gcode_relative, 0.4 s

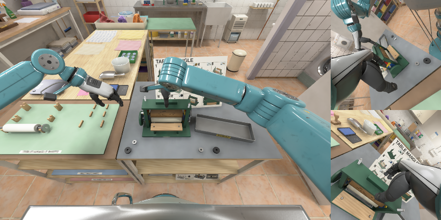R 502 -6 212, 0 0 -100, 100 0 0, 63, tips 15 10 124, 21 89 126, 4 87 125. L 460 224 223, 17 0 -99, 0 100 0, 41, tips 16 -10 125, 15 -87 126, 6 -44 74. Base. Head 0 50. Camera 116 0 596, 64 0 -77, 0 -100 0

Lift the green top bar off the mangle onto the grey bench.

T1 G91 G1 X0.0 Y0.1 Z-11.0 A0.0 B0.0 C0.0 S33.5
T1 M100 (thumb) -0.1 6.6 0.1
T1 M100 (index) 0.0 -13.8 0.3
T1 M100 (middle) 0.0 -10.6 0.1
T2 G91 G1 X0.0 Y0.0 Z0.0 A0.0 B0.0 C0.0 S27.9
T2 M100 (thumb) -0.1 -6.5 -1.0
T2 M100 (index) 0.5 9.2 -0.9
